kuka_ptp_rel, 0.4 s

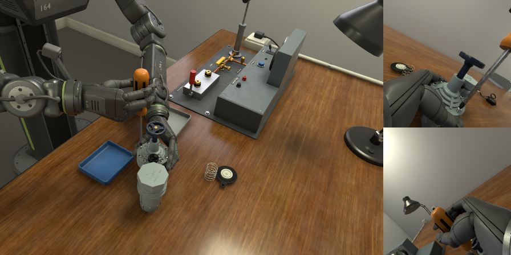R joints 61 72 -74 107 48 8 114, 570 -209 250, 25 96 -9, 97 -25 5, 23, tips 13 21 105, 20 57 105, 5 57 105, -8 34 55, -18 33 50. L joints 50 -3 -70 58 -1 -12 126, 601 -223 70, 8 -95 -31, -100 -8 0, 72, tips 12 1 104, 17 -87 105, 3 -78 106, -11 -77 103, -23 -77 90. Torso joints 638. Camera 840 -581 566, -29 69 -67, 87 49 12

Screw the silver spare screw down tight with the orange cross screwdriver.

R: PTP_REL {A1 16.62, A2 -5.08, A3 -19.46, A4 -12.14, A5 -18.30, A6 20.21, A7 20.52}
R: GRIP(22.9)
L: GRIP(56.5)
